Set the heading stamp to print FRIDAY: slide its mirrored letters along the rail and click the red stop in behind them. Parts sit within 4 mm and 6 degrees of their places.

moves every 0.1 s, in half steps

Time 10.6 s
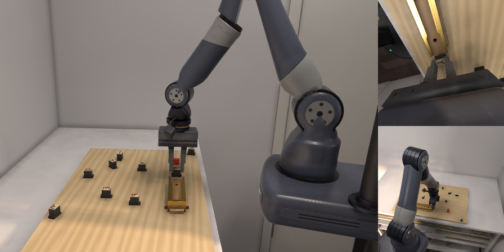C517 R496603475500600500400500496021e535469467

R502514482
R502508490
hold
hold
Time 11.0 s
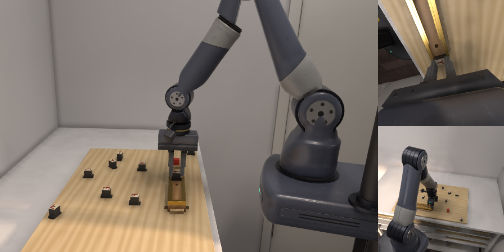C517 R496604473500600500400500496021e534469466

hold
R503504486
R503502474
R503502466
R503502464
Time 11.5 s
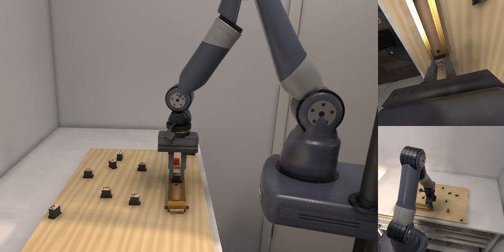C517 R496604468500600500400500496021e534469463

R504502462
R502502462498500502500
R503502454
R503502446
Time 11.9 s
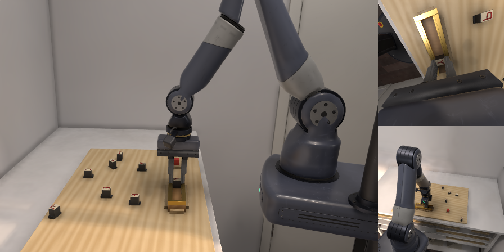C517 R497604460500600500400500496021e534468458

R502500439
R503500437
R504500440
R505500446
